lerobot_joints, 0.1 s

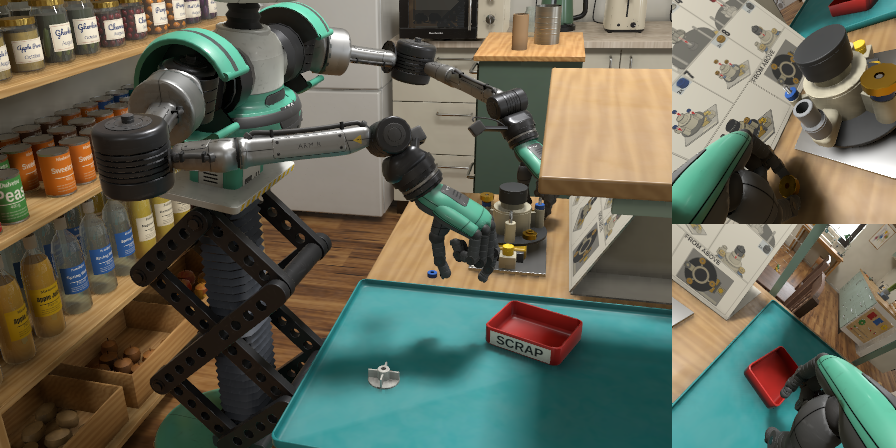R joints 81 77 -75 110 65 -59 35, 534 -329 103, 0 -1 -100, 100 5 0, 22, tips 15 21 124, 15 73 125, 6 43 74, -10 40 66, -21 39 60. L joints 82 43 -85 89 70 -49 14, 595 109 23, -1 1 -100, -81 58 1, 9, tips 16 -30 124, 15 -64 125, 7 -45 62, -10 -43 56, -22 -42 51. Torso joints 240. Base. Camera 685 -1207 558, -33 86 -39, 94 34 -5
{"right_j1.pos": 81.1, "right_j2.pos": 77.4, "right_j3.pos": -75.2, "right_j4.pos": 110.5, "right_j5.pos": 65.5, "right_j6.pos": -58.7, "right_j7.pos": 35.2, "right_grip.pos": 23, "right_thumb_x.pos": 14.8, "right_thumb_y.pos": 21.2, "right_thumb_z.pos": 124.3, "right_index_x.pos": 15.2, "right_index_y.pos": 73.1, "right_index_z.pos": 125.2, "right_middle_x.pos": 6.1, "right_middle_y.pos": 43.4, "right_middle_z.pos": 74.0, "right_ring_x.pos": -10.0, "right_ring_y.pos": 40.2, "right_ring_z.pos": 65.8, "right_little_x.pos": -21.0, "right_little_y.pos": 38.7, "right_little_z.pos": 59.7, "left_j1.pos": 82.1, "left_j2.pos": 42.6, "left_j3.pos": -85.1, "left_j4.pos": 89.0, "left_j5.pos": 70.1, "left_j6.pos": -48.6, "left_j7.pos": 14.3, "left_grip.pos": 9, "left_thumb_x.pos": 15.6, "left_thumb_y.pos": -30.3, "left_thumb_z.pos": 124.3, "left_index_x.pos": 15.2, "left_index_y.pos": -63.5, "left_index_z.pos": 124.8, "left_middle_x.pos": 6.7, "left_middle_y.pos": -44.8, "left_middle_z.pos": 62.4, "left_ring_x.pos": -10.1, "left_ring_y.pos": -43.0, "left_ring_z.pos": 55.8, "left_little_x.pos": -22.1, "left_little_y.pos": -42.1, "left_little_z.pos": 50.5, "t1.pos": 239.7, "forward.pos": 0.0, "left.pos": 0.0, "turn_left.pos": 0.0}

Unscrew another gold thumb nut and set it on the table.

{"right_j1.pos": 81.1, "right_j2.pos": 77.4, "right_j3.pos": -75.2, "right_j4.pos": 110.5, "right_j5.pos": 65.5, "right_j6.pos": -58.7, "right_j7.pos": 35.2, "right_grip.pos": 23, "right_thumb_x.pos": 14.7, "right_thumb_y.pos": 21.3, "right_thumb_z.pos": 124.2, "right_index_x.pos": 15.0, "right_index_y.pos": 72.9, "right_index_z.pos": 125.2, "right_middle_x.pos": 6.0, "right_middle_y.pos": 44.2, "right_middle_z.pos": 73.7, "right_ring_x.pos": -10.0, "right_ring_y.pos": 40.2, "right_ring_z.pos": 65.7, "right_little_x.pos": -20.7, "right_little_y.pos": 38.6, "right_little_z.pos": 59.8, "left_j1.pos": 81.1, "left_j2.pos": 42.3, "left_j3.pos": -85.3, "left_j4.pos": 88.4, "left_j5.pos": 69.7, "left_j6.pos": -47.4, "left_j7.pos": 13.8, "left_grip.pos": 0, "left_thumb_x.pos": 17.5, "left_thumb_y.pos": -46.9, "left_thumb_z.pos": 119.3, "left_index_x.pos": 17.6, "left_index_y.pos": -49.5, "left_index_z.pos": 120.0, "left_middle_x.pos": 6.7, "left_middle_y.pos": -44.8, "left_middle_z.pos": 62.2, "left_ring_x.pos": -10.4, "left_ring_y.pos": -42.4, "left_ring_z.pos": 56.1, "left_little_x.pos": -21.7, "left_little_y.pos": -42.1, "left_little_z.pos": 50.4, "t1.pos": 239.8, "forward.pos": -0.1, "left.pos": -0.1, "turn_left.pos": 0.0}
